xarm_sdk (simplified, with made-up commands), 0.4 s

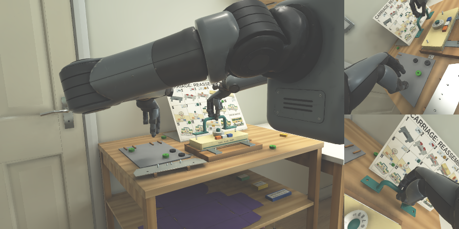R 722 -192 115, 0 -1 -100, 100 0 0, 8, tips 17 36 123, 25 61 125, 6 61 124, -13 42 57. L 617 164 123, 1 0 -100, -85 52 -1, 23, tips 17 -27 124, 25 -66 125, 6 -66 124, -13 -40 67. Base. Camera -252 546 356, 87 -46 -18, -47 -88 -4
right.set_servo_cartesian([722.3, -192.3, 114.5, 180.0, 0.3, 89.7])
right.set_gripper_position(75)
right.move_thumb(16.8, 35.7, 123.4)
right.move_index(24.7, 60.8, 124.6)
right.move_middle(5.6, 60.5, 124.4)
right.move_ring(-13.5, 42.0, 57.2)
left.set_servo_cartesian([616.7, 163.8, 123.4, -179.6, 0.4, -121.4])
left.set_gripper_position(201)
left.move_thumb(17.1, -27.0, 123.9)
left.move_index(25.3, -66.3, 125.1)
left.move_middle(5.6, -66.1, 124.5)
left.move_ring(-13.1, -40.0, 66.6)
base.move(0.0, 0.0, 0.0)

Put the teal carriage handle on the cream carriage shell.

right.set_servo_cartesian([664.6, -155.3, 149.3, 180.5, 0.1, 90.9])
right.set_gripper_position(0)
right.move_thumb(20.8, 64.7, 110.2)
right.move_index(23.7, 45.2, 118.7)
right.move_middle(5.6, 46.2, 117.7)
right.move_ring(-13.3, 41.7, 57.5)
left.set_servo_cartesian([616.3, 163.6, 123.5, -179.6, 0.4, -121.4])
left.set_gripper_position(205)
left.move_thumb(17.2, -27.1, 123.9)
left.move_index(25.6, -66.3, 125.1)
left.move_middle(5.6, -65.3, 124.4)
left.move_ring(-13.2, -40.4, 65.9)
